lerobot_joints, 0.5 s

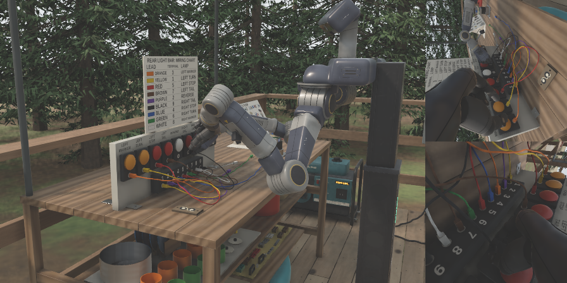R joints 15 51 -51 68 42 -52 -83, 685 -42 133, 79 -15 -60, -1 97 -26, 0, tips 11 36 123, 16 58 124, 7 45 63, -10 43 56, -22 42 51. L joints 83 53 -30 91 95 -110 -108, 401 441 286, 71 0 -71, 1 100 0, 13, tips 15 -27 124, 15 -67 126, 6 -44 74, -10 -41 66, -21 -39 59. Torso joints 646. Base. Camera -224 1534 556, 45 -87 -20, -89 -46 0
{"right_j1.pos": 15.1, "right_j2.pos": 50.9, "right_j3.pos": -50.8, "right_j4.pos": 68.2, "right_j5.pos": 41.9, "right_j6.pos": -52.1, "right_j7.pos": -83.4, "right_grip.pos": 0, "right_thumb_x.pos": 11.3, "right_thumb_y.pos": 36.2, "right_thumb_z.pos": 122.9, "right_index_x.pos": 16.0, "right_index_y.pos": 58.0, "right_index_z.pos": 124.1, "right_middle_x.pos": 6.6, "right_middle_y.pos": 44.8, "right_middle_z.pos": 62.5, "right_ring_x.pos": -10.3, "right_ring_y.pos": 42.9, "right_ring_z.pos": 56.2, "right_little_x.pos": -22.0, "right_little_y.pos": 42.0, "right_little_z.pos": 51.0, "left_j1.pos": 82.7, "left_j2.pos": 52.8, "left_j3.pos": -29.8, "left_j4.pos": 91.4, "left_j5.pos": 95.4, "left_j6.pos": -110.5, "left_j7.pos": -108.1, "left_grip.pos": 13, "left_thumb_x.pos": 15.3, "left_thumb_y.pos": -27.4, "left_thumb_z.pos": 124.5, "left_index_x.pos": 14.9, "left_index_y.pos": -66.9, "left_index_z.pos": 125.8, "left_middle_x.pos": 6.2, "left_middle_y.pos": -43.6, "left_middle_z.pos": 74.2, "left_ring_x.pos": -9.7, "left_ring_y.pos": -40.7, "left_ring_z.pos": 65.6, "left_little_x.pos": -21.5, "left_little_y.pos": -38.8, "left_little_z.pos": 59.4, "t1.pos": 646.0, "forward.pos": 0.0, "left.pos": 0.0, "turn_left.pos": 0.0}

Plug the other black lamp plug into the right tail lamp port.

{"right_j1.pos": 14.3, "right_j2.pos": 51.2, "right_j3.pos": -50.8, "right_j4.pos": 67.8, "right_j5.pos": 41.4, "right_j6.pos": -52.0, "right_j7.pos": -82.6, "right_grip.pos": 0, "right_thumb_x.pos": 13.6, "right_thumb_y.pos": 54.1, "right_thumb_z.pos": 116.0, "right_index_x.pos": 18.8, "right_index_y.pos": 41.0, "right_index_z.pos": 117.4, "right_middle_x.pos": 6.6, "right_middle_y.pos": 44.9, "right_middle_z.pos": 63.0, "right_ring_x.pos": -10.6, "right_ring_y.pos": 42.4, "right_ring_z.pos": 55.9, "right_little_x.pos": -21.6, "right_little_y.pos": 42.0, "right_little_z.pos": 50.9, "left_j1.pos": 82.7, "left_j2.pos": 52.9, "left_j3.pos": -29.9, "left_j4.pos": 91.2, "left_j5.pos": 95.3, "left_j6.pos": -110.4, "left_j7.pos": -108.2, "left_grip.pos": 13, "left_thumb_x.pos": 14.9, "left_thumb_y.pos": -27.0, "left_thumb_z.pos": 124.0, "left_index_x.pos": 14.6, "left_index_y.pos": -66.8, "left_index_z.pos": 125.8, "left_middle_x.pos": 6.1, "left_middle_y.pos": -43.7, "left_middle_z.pos": 74.2, "left_ring_x.pos": -9.7, "left_ring_y.pos": -40.6, "left_ring_z.pos": 65.0, "left_little_x.pos": -20.8, "left_little_y.pos": -38.2, "left_little_z.pos": 58.5, "t1.pos": 646.0, "forward.pos": 0.1, "left.pos": 0.0, "turn_left.pos": 0.0}
